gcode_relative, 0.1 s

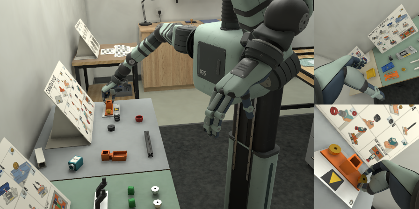R 255 -693 31, 1 0 -100, 93 -37 1, 10, tips 11 22 105, 16 53 105, 5 37 61, -8 35 53. L 397 396 442, 0 0 -100, -100 0 0, 81, tips 13 10 103, 18 -89 104, 3 -89 105, -11 -90 102. Base. Camera 750 774 710, -43 -80 -42, -87 49 -3

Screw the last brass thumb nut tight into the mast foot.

T1 G91 G1 X0.0 Y0.0 Z0.0 A0.0 B0.0 C0.0 S9.3
T1 M100 (thumb) -1.2 -9.0 1.6
T1 M100 (index) -1.8 8.9 2.4
